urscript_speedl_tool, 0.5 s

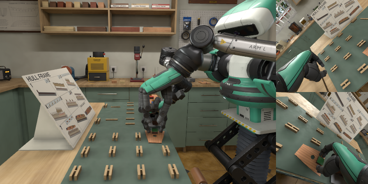R 72 306 747, -1 100 0, -100 -1 8, 34, tips 15 22 124, 23 71 126, 6 72 125, -10 41 66, -21 39 60. L 43 162 468, 0 100 0, 99 0 -13, 4, tips 16 -33 124, 16 -60 125, 7 -44 74, -10 -40 66, -21 -39 59. Base. Camera 335, 0 19 98, 100 -1 0

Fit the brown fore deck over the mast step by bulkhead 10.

speedl(in_tool([0.000, 0.000, 0.000, 0.00, 0.00, 0.00]), a=5) # right
rq_move(194) # right
set_thumb([0.000, 0.002, 0.000]) # right
set_index([0.000, -0.004, 0.000]) # right
set_middle([0.000, -0.016, 0.000]) # right
set_ring([0.000, 0.000, 0.000]) # right
set_little([0.000, 0.000, 0.000]) # right
speedl(in_tool([0.000, 0.000, 0.000, 0.00, 0.00, 0.00]), a=5) # left
rq_move(245) # left
set_thumb([0.000, 0.000, 0.000]) # left
set_index([0.000, 0.000, 0.000]) # left
set_middle([0.000, 0.000, 0.000]) # left
set_ring([0.000, 0.000, 0.000]) # left
set_little([0.000, 0.000, 0.000]) # left
set_base([0.000, 0.000, 0.000])
